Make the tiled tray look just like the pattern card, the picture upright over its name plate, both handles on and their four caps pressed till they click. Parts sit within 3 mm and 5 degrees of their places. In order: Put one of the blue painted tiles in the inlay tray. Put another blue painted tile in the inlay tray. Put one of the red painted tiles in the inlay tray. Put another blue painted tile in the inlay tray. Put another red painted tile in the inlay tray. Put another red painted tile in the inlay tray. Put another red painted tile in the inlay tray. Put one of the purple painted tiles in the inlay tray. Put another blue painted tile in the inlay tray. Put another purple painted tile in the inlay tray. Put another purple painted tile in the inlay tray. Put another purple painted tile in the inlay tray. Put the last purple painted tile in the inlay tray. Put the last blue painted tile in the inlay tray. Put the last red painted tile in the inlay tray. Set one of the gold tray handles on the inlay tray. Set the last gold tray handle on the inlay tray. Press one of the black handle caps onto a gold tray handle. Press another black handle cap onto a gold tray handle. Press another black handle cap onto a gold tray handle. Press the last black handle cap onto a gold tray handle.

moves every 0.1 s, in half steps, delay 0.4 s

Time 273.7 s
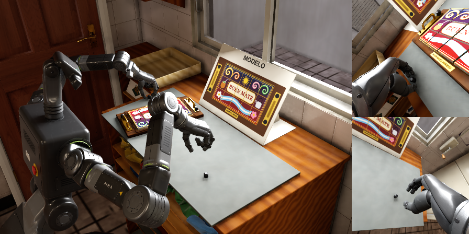C533 R502695499500600500597500526029t515525624i524569625m506569625r490540566l479539559e465684424 L450726647500600500403500475026t515474625i524433626m506433625r490460566l479460559e349687657

Lt499500500i500503500m500505500
Li500501499m500503500
Lt500494498i499504498m500501499
Lt501489497i499504498m500501498r500500497l500500498
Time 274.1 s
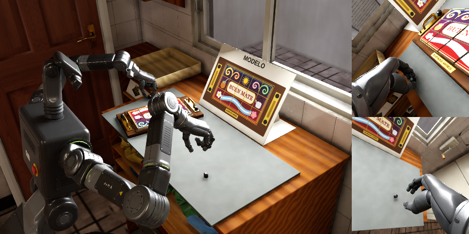C533 R502695499500600500597500526029t515525624i524569625m506569625r490540566l479539559e465684424 L450726647500600500404500474012t515467625i524441626m506440625r490460566l479460559e350687657

Lt501491498
Lr500500497l501500497
L499486498m500503499r500500497
L503466498r500500497l501499498
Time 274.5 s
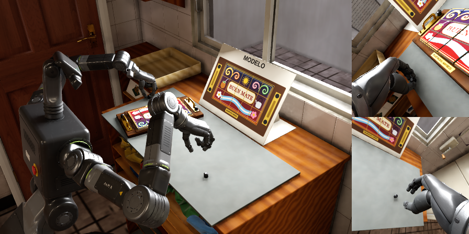C533 R502695499500600500597500526029t515525624i524569625m506569625r490540566l479539559e465684424 L450726647500600500404500474010t515467625i524443625m506442625r490460566l479460559e350687657

L522446489r500500497l500500498
L546438480500496500500t502493498r500499498l500500498e557462490
L575444469500494500500r500499498l500499498
L598460460500492500500t502492498
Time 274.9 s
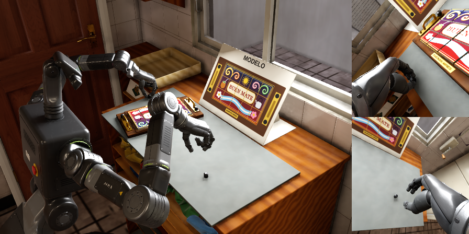C533 R502695499500600500597500526029t515525624i524569625m506569625r490540566l479539559e465684424 L450725647500600500404500474009t515466624i524443625m506442625r490460562l479460556e350687657

L612480454500490500500i499505499m500503499r499499498l500499499
L619492450502490499500t501491498m500504499l500499499
R497496499 L616500452502490499500t501491497m500504498l500499498e616484445
L604508456502492499500r500499498
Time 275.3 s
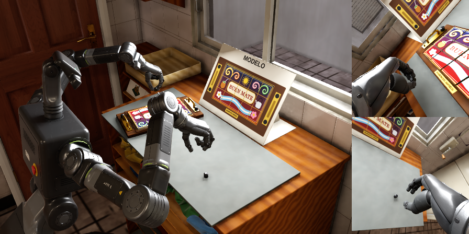C533 R502695499500600500597500526029t515525624i524569625m506569625r490540566l479539559e465683424 L461714643500600500404500471009t515466624i524443625m506442625r490459559l479459553e360680655

L580516466501492497500
L552524478
L525522492
hold
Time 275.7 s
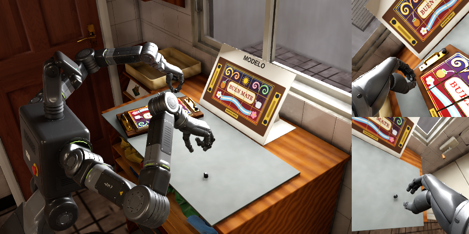C533 R503695499500600500597500526029t515525624i524569625m506569625r490540566l479539559e465684424 L486713633499600500406499465008t516466624i524443626m506442625r490458557l478458552e385677646

hold
hold
hold
hold
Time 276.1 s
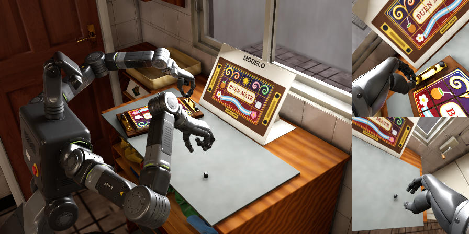C533 R503695499500600500597500526029t515525624i524569625m506569625r490540566l479539559e465684424 L496717629499600500407499462008t516466624i524443626m506442625r490458556l478458551e396678639

hold
L497498502
hold
L497498502
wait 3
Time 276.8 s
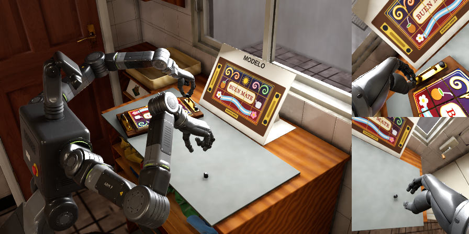C533 R503695499500600500597500526029t515525624i524569625m506569625r490540566l479539559e465684424 L496717629500600500407500462008t516466624i524443626m506442625r490458556l478458551e396678639

L496498500
L495500499
L495504496
L496508498
L497510499
L497508499
L497506499
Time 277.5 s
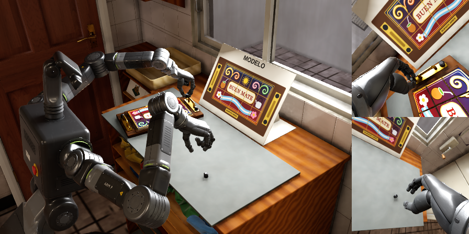C533 R503695499500600500597500526029t515525624i524569625m506569625r490540566l479539559e465684424 L496718629500600500407500462008t516466624i524443626m506442625r490458556l478458551e396678639

hold
hold
hold
hold
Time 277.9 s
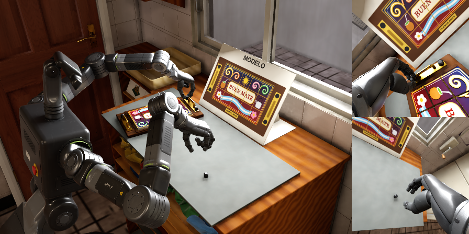C533 R503695499500600500597500526029t515525624i524569625m506569625r490540566l479539559e465684424 L496720628500600500407500462008t516465624i524443626m506442625r490458556l478458551e396679640

L496500500t500489497i499507498r500499500
L497502499t501482494i498510496m499508497l500501501
L497508499t502478492i497512495m499510496
L498512501m499511495l501500500
L497514502l500500499
L497516502
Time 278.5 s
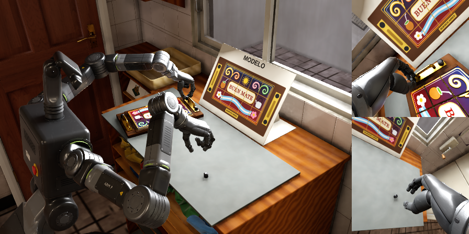C533 R503695499500600500597500526029t515525624i524569625m506569625r490540566l479539559e465684424 L495720628500600500407500462008t515465624i524443626m506442625r490458556l478458551e396680640

Lt503479492i498511496
hold
hold
hold
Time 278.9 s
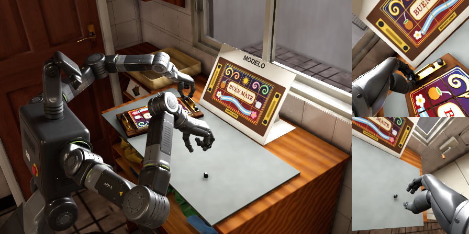C533 R502695499500600500597500526029t515525624i524569625m506569625r490540566l479539559e465684424 L496721628501600500407501462006t515464624i523444625m506443625r490457556l478458551e396680640

L496504500
L496498500
L496496500
hold
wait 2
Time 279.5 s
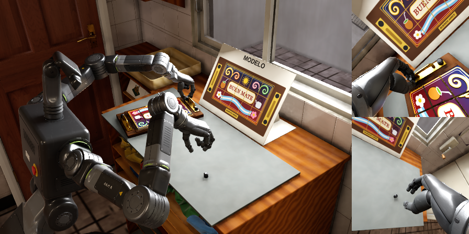C533 R502695499500600500597500526029t515525624i524569625m506569625r490540566l479539559e465684424 L496722628501600500407501462006t515464624i523444625m505443625r490457556l478459551e396681640

hold
L498496501t501489497i499506498m500505498
L498494501t499500500i500501500m500501500
L498492501t500501500i500499500m500499500
L496492500t500501500i500498500m500498500
